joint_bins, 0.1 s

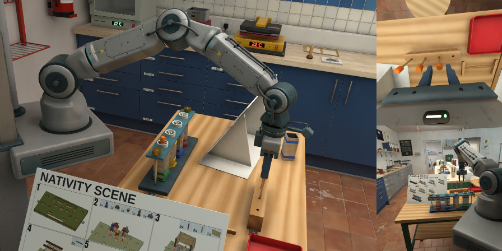R joints 34 59 -37 66 35 66 -21, 461 -516 158, 1 0 -100, -77 -64 -1, 34. Torso joints 576. Base. Camera -248 -1070 714, 54 71 -45, 82 -57 8

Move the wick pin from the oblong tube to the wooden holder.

123 119 127 142 126 124 126 80 128 128 128 128
